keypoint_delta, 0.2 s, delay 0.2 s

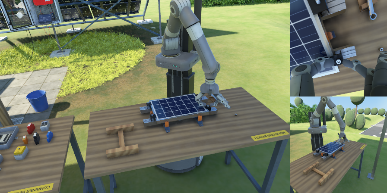R 350 784 1134, 0 100 0, 98 0 -17, 22, tips 0 -24 158, 30 122 159, 0 21 160, -30 125 157. Base. Camera 869, -4 51 86, 100 9 0

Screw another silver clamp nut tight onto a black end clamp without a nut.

R500501500504500497496500504t500505500i500503498m500496500r500500500
